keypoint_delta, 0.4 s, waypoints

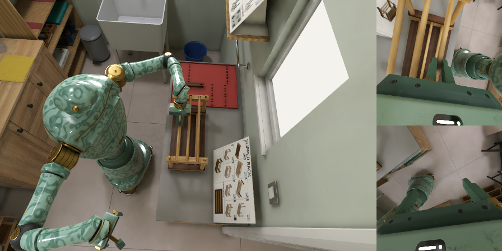R -278 987 -11, 0 100 0, -35 0 -94, 110. L -13 1073 518, -3 90 -44, -100 -1 5, 12. Base. Camera 1297, 3 90 43, 100 -3 0

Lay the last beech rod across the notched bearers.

R500500500500500500500500500 L500511504513497494489497495 B500500500
